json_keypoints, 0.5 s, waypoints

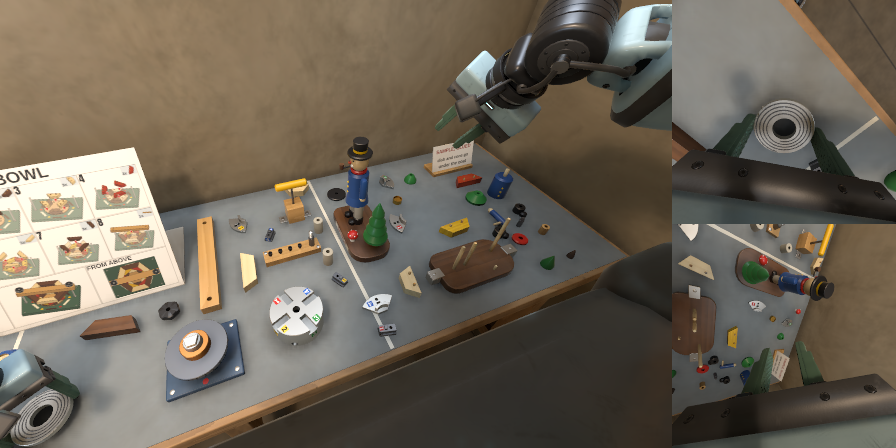R 475 -376 321, 58 0 -81, 70 49 51, 33. L 378 372 26, 0 1 -100, -49 87 0, 77. Base. Head -20 45. Camera 108 -28 571, 66 -24 -71, -35 -94 0
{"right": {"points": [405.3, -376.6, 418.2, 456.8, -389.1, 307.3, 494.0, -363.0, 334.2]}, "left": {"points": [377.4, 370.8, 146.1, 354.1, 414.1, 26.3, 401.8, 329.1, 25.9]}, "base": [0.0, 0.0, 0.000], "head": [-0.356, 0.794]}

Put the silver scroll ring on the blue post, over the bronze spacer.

{"right": {"points": [404.8, -377.0, 418.3, 456.4, -389.4, 307.5, 493.5, -363.3, 334.4]}, "left": {"points": [399.2, 303.1, 209.2, 378.4, 341.9, 89.3, 421.1, 265.6, 89.0]}, "head": [-0.354, 0.793]}
